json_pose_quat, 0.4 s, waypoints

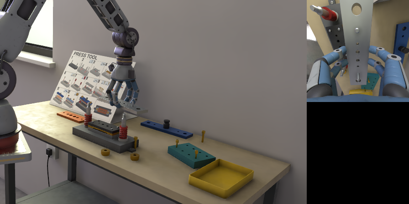R 763 99 945, 1 0 -100, 96 29 1, 49, tips 19 -33 146, 18 32 146, -18 32 146, -18 -33 146. Camera 214 -1160 1308, 46 85 -25, 89 -46 8
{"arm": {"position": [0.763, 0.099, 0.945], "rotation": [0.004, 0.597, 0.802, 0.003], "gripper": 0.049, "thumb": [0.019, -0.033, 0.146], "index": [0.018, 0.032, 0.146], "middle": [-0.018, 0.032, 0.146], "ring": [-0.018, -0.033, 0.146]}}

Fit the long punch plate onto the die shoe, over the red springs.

{"arm": {"position": [0.694, 0.087, 0.962], "rotation": [0.003, 0.548, 0.837, 0.001], "gripper": 0.034, "thumb": [0.019, -0.002, 0.135], "index": [0.018, -0.012, 0.126], "middle": [-0.018, -0.012, 0.126], "ring": [-0.018, 0.010, 0.127]}}
